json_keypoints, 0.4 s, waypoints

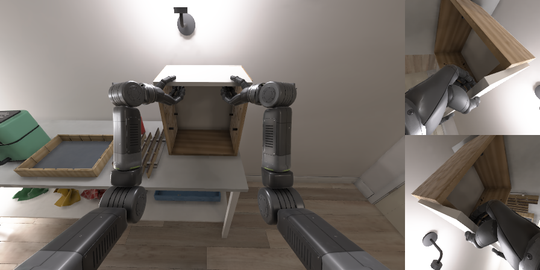R 662 -113 442, 83 45 33, 29 15 -94, 24, tips 15 29 123, 21 67 125, 5 68 125, -13 67 121, -28 66 109. L 667 108 440, 80 -49 34, -29 18 94, 24, tips 15 -28 123, 21 -66 126, 4 -67 125, -13 -66 122, -28 -63 110. Base. Head 0 38. Camera 81 0 640, 78 0 -62, 0 -100 0
{"right": {"points": [562.2, -166.6, 402.1, 655.6, -116.4, 462.4, 668.5, -109.7, 420.8], "thumb": [15.1, 28.7, 123.5], "index": [20.6, 67.4, 125.5], "middle": [4.9, 68.1, 124.8], "ring": [-12.7, 66.9, 121.5], "little": [-27.8, 65.5, 109.0]}, "left": {"points": [570.8, 167.6, 399.4, 660.5, 112.1, 460.9, 673.2, 104.3, 419.4], "thumb": [14.8, -27.8, 123.3], "index": [21.4, -66.5, 125.6], "middle": [3.9, -67.3, 124.9], "ring": [-12.8, -66.4, 121.9], "little": [-28.0, -63.4, 109.6]}, "base": [0.0, 0.0, 0.000], "head": [0.000, 0.664]}

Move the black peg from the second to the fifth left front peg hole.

{"right": {"points": [562.0, -166.6, 402.2, 652.4, -117.8, 472.2, 671.2, -108.1, 411.5], "thumb": [15.2, 17.0, 124.8], "index": [20.6, 76.8, 125.4], "middle": [3.7, 76.1, 125.8], "ring": [-12.7, 76.6, 121.4], "little": [-27.8, 78.5, 109.0]}, "left": {"points": [570.6, 167.7, 399.4, 657.2, 114.1, 470.5, 675.9, 102.6, 409.9], "thumb": [14.9, -16.6, 123.8], "index": [21.4, -75.9, 125.6], "middle": [3.8, -76.3, 125.9], "ring": [-12.8, -76.8, 121.9], "little": [-28.0, -78.9, 108.7]}, "base": [0.2, 0.0, 0.000]}
